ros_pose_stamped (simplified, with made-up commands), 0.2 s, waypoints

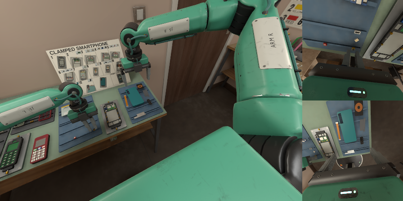R 566 -172 197, 0 -1 -100, -1 -100 1, 110. L 502 110 41, -34 -1 -94, 4 -100 0, 16. Base. Camera 126 -35 556, 60 -29 -75, -44 -90 0
right_pose: {position: {x: 0.5658, y: -0.1718, z: 0.1971}, orientation: {x: 1.000, y: -0.007, z: 0.001, w: 0.007}}
right_gripper: {position: 0.1100}
left_pose: {position: {x: 0.5020, y: 0.1103, z: 0.0407}, orientation: {x: 0.985, y: 0.020, z: -0.173, w: 0.004}}
left_gripper: {position: 0.0161}
base: {forward: 0.0000, left: 0.0000, turn_left: 0.000}

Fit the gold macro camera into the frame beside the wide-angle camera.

right_pose: {position: {x: 0.5659, y: -0.1724, z: 0.1970}, orientation: {x: 1.000, y: -0.007, z: 0.001, w: 0.007}}
left_pose: {position: {x: 0.5025, y: 0.1099, z: 0.0307}, orientation: {x: 0.985, y: 0.020, z: -0.173, w: 0.004}}
base: {forward: -0.0002, left: -0.0006, turn_left: 0.000}
